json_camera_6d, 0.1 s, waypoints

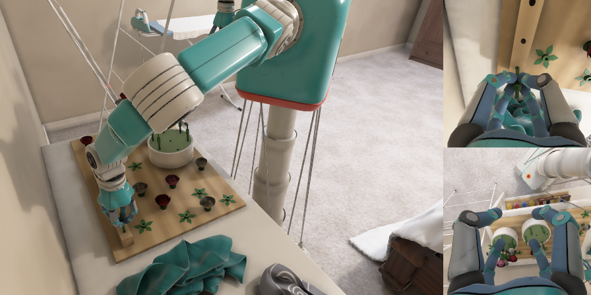R 9 -373 1132, -4 81 58, -37 53 -76, 60, tips 0 -37 123, 36 0 123, 0 36 123, -36 0 123. L -263 189 799, -4 82 58, 3 -58 82, 8, tips 0 10 123, 10 0 124, 0 -11 124, -11 0 123. Base. Camera 723, 4 -81 -58
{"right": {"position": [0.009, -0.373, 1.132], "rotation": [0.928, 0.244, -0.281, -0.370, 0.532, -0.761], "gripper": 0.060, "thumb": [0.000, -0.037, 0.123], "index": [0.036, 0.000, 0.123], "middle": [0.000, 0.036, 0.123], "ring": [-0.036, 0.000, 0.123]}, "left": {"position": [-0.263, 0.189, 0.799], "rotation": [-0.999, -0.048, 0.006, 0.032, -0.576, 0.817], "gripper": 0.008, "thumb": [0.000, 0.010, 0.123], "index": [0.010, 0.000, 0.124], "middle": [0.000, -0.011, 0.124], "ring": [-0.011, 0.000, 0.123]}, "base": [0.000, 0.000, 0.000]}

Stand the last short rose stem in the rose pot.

{"right": {"position": [0.010, -0.374, 1.132], "rotation": [0.929, 0.240, -0.283, -0.369, 0.527, -0.766], "gripper": 0.060, "thumb": [0.000, -0.037, 0.123], "index": [0.037, 0.000, 0.123], "middle": [0.000, 0.037, 0.123], "ring": [-0.037, 0.000, 0.123]}, "left": {"position": [-0.262, 0.176, 0.791], "rotation": [-0.999, -0.048, 0.006, 0.032, -0.576, 0.817], "gripper": 0.000, "thumb": [0.000, 0.000, 0.117], "index": [-0.006, 0.000, 0.113], "middle": [0.000, 0.007, 0.113], "ring": [0.005, 0.000, 0.114]}, "base": [0.001, 0.000, 0.000]}
